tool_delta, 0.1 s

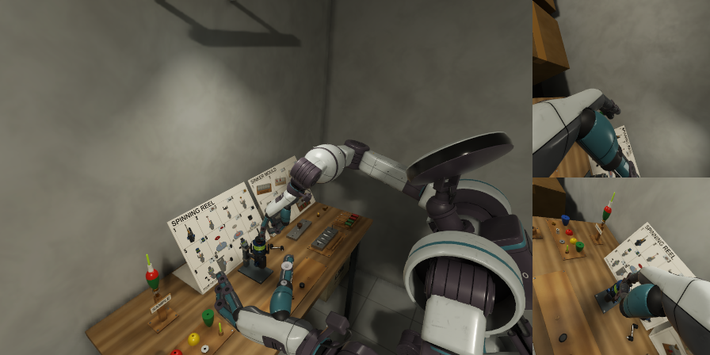R 46 611 853, 17 98 3, -98 17 12, 0, tips 44 96 117, 40 134 151, 7 49 80. L -33 408 436, -14 -12 98, 97 -24 11, 119, tips 21 14 152, 30 -130 154, 6 -130 154. Base. Camera 817, -1 41 91, 100 3 0

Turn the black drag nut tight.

R504513499501500500500t500500500i501501500m500500501 L500500500t500500500i500500500m500500500
